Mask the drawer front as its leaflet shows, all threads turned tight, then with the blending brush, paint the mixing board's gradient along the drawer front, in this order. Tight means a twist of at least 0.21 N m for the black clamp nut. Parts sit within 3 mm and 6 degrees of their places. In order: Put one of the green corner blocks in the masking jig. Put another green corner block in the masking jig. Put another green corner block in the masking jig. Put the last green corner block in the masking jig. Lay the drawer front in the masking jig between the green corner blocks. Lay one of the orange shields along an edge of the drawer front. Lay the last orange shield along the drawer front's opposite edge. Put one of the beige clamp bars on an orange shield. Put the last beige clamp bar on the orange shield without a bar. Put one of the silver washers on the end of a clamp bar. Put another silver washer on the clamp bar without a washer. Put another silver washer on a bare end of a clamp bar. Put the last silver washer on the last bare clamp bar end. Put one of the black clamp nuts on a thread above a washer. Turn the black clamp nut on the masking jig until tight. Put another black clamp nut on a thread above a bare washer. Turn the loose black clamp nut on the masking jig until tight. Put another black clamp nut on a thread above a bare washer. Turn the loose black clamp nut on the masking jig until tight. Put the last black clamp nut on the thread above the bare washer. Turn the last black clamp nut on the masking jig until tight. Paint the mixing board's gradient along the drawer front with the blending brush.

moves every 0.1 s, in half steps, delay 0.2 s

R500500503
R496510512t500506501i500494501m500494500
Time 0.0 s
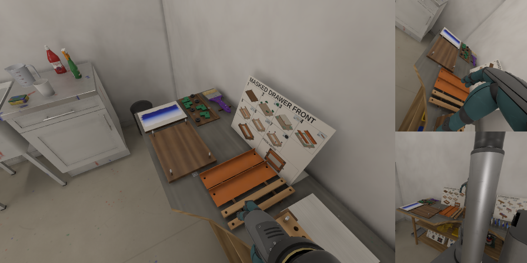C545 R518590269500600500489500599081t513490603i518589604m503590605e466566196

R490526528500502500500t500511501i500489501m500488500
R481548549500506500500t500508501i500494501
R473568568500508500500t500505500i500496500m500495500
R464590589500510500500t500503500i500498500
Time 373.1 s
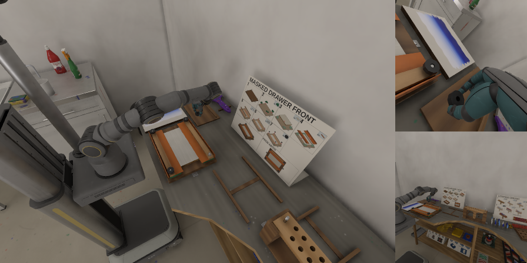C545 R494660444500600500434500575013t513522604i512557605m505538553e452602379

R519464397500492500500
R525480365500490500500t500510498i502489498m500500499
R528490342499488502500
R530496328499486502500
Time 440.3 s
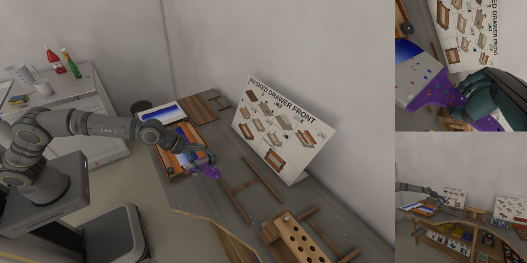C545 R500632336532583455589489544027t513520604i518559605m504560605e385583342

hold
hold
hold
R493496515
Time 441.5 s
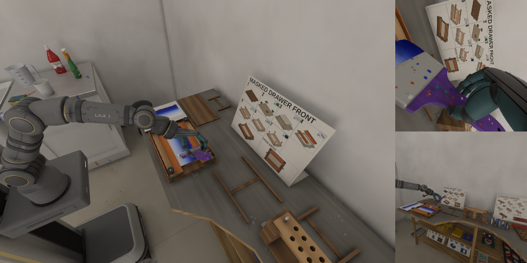C545 R493628351533583455589488544027t513520604i518559605m504560605e378578348

R438500623501498498500
R437500624
R437500624501498498500
R438502623501498498500
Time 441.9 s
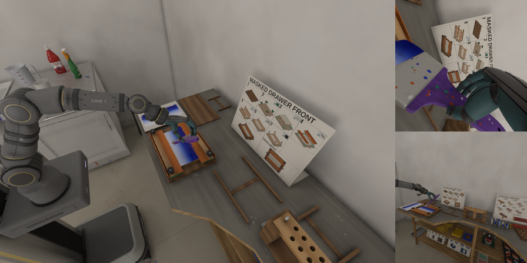C545 R484628369535583456588487545027t513520604i518559605m504560605e371575356

R441508617500498497500
R453528596501498498500
R466548570501498498500
R480558540
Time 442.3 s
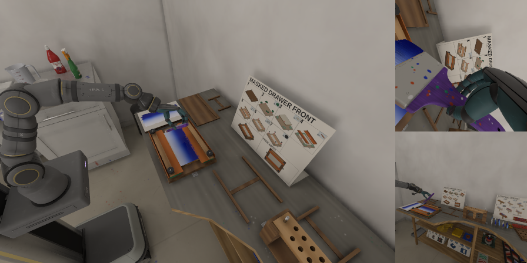C545 R474628387536583457588486546027t513520604i518559605m504560605e365574363

R489554520
R496536507
hold
hold
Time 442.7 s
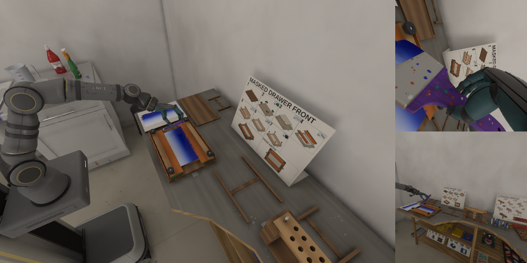C545 R470636396537582457587485547027t513520604i518559605m504560605e364576368

hold
hold
R500512497
R500524497
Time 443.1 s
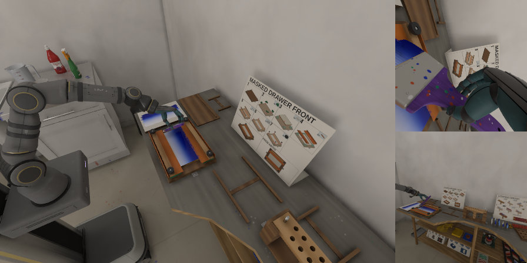C545 R470638397537583458587485547027t513520604i518559605m504560605e364577369

R498532499
R500534500
R500534500
R501530498
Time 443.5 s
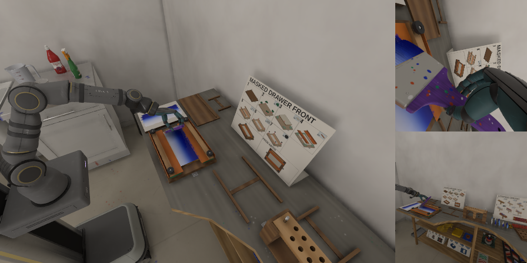C545 R470642397537583458587485547027t513520604i518559605m504560605e364577370

R504528493
R508524484
R517518467
R523510449
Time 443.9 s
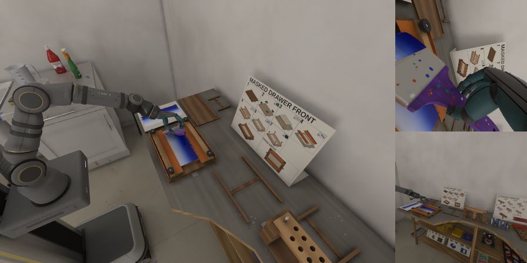C545 R470646396537583457587485547027t513520604i518559605m504560605e365579372

R530506434
R534502427
R536500424
R538498422
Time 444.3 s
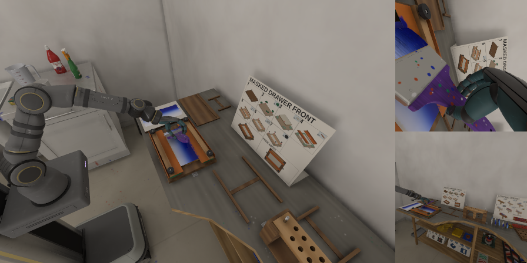C545 R473648389537583458587485547027t513520604i518559605m504560605e366579371

R538498422498500499500
R538498422
R538498422
R536498424
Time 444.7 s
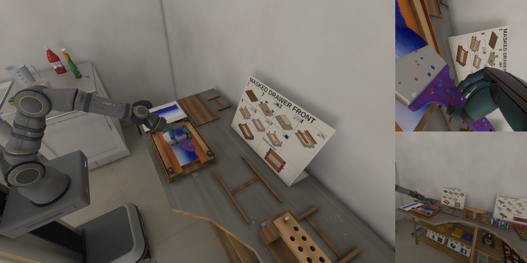C545 R479648378537583457587485547027t513520604i518559605m504560605e370579367

R536498424
R536498424
R538498422
R538498422
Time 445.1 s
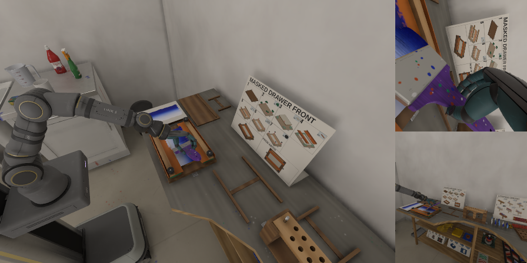C545 R484648367537582457587485547027t513520604i518559605m504560605e374579362

R538498422
R538498422
R536500424
R536498424
